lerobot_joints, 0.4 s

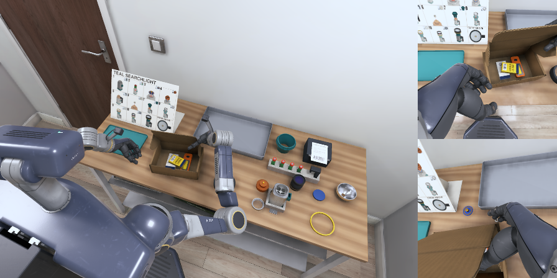R joints 41 59 -62 79 71 -74 53, 575 -113 159, -22 70 -68, 91 -10 -40, 96, tips 15 -12 123, 21 106 124, 4 106 125, -13 107 122, -27 102 104. L joints 46 52 -69 134 48 -103 99, 367 69 204, -7 -59 -80, -89 -33 32, 28, tips 15 -26 124, 21 -69 125, 4 -69 125, -12 -68 122, -27 -71 109. Torso joints 576. Base. Camera -63 -433 1123, 56 23 -80, 39 -92 1
{"right_j1.pos": 40.7, "right_j2.pos": 59.2, "right_j3.pos": -61.8, "right_j4.pos": 79.3, "right_j5.pos": 70.6, "right_j6.pos": -73.9, "right_j7.pos": 53.1, "right_grip.pos": 100, "right_thumb_x.pos": 15.3, "right_thumb_y.pos": -12.3, "right_thumb_z.pos": 122.8, "right_index_x.pos": 21.1, "right_index_y.pos": 105.7, "right_index_z.pos": 124.2, "right_middle_x.pos": 4.3, "right_middle_y.pos": 106.2, "right_middle_z.pos": 125.2, "right_ring_x.pos": -12.8, "right_ring_y.pos": 107.3, "right_ring_z.pos": 122.0, "right_little_x.pos": -27.2, "right_little_y.pos": 101.8, "right_little_z.pos": 103.6, "left_j1.pos": 45.8, "left_j2.pos": 52.0, "left_j3.pos": -69.0, "left_j4.pos": 134.0, "left_j5.pos": 48.2, "left_j6.pos": -102.9, "left_j7.pos": 99.4, "left_grip.pos": 29, "left_thumb_x.pos": 15.2, "left_thumb_y.pos": -25.6, "left_thumb_z.pos": 124.2, "left_index_x.pos": 21.1, "left_index_y.pos": -68.6, "left_index_z.pos": 125.0, "left_middle_x.pos": 3.9, "left_middle_y.pos": -68.6, "left_middle_z.pos": 125.3, "left_ring_x.pos": -12.3, "left_ring_y.pos": -68.5, "left_ring_z.pos": 122.0, "left_little_x.pos": -27.2, "left_little_y.pos": -70.9, "left_little_z.pos": 109.0, "t1.pos": 575.8, "forward.pos": 0.0, "left.pos": 0.0, "turn_left.pos": 0.0}

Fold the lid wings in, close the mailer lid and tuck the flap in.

{"right_j1.pos": 28.9, "right_j2.pos": 65.8, "right_j3.pos": -61.9, "right_j4.pos": 63.2, "right_j5.pos": 77.7, "right_j6.pos": -78.0, "right_j7.pos": 37.1, "right_grip.pos": 100, "right_thumb_x.pos": 15.2, "right_thumb_y.pos": -12.4, "right_thumb_z.pos": 122.8, "right_index_x.pos": 21.0, "right_index_y.pos": 105.8, "right_index_z.pos": 124.2, "right_middle_x.pos": 4.4, "right_middle_y.pos": 106.4, "right_middle_z.pos": 125.2, "right_ring_x.pos": -12.8, "right_ring_y.pos": 107.7, "right_ring_z.pos": 121.6, "right_little_x.pos": -28.7, "right_little_y.pos": 104.3, "right_little_z.pos": 102.1, "left_j1.pos": 26.2, "left_j2.pos": 71.7, "left_j3.pos": -74.5, "left_j4.pos": 129.4, "left_j5.pos": 56.3, "left_j6.pos": -105.2, "left_j7.pos": 113.1, "left_grip.pos": 29, "left_thumb_x.pos": 15.4, "left_thumb_y.pos": -25.8, "left_thumb_z.pos": 124.3, "left_index_x.pos": 21.2, "left_index_y.pos": -67.9, "left_index_z.pos": 125.2, "left_middle_x.pos": 3.9, "left_middle_y.pos": -68.3, "left_middle_z.pos": 125.4, "left_ring_x.pos": -12.4, "left_ring_y.pos": -68.4, "left_ring_z.pos": 122.0, "left_little_x.pos": -27.4, "left_little_y.pos": -71.0, "left_little_z.pos": 109.0, "t1.pos": 576.4, "forward.pos": -0.1, "left.pos": 0.0, "turn_left.pos": 0.0}
